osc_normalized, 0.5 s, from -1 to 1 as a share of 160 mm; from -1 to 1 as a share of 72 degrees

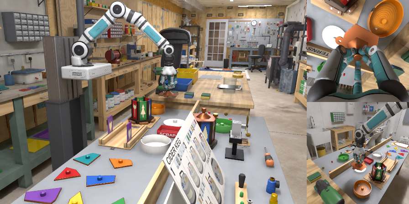R 621 148 210, 1 0 -100, 48 88 0, 18, tips 0 -17 146, 16 -5 146, 10 14 146, -10 14 146, -16 -5 146. Base. Camera 1043 -1468 554, -30 92 -26, 95 31 1

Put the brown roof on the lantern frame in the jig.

[-0.416, -0.531, 0.192, 0.001, 0.001, 0.011, 0.97, 0.000, 0.000, 0.000, 0.006, -0.002, 0.004, 0.000, 0.000, 0.000, 0.000, 0.000, 0.000, 0.000, 0.000, 0.000, 0.000, 0.000, 0.000]
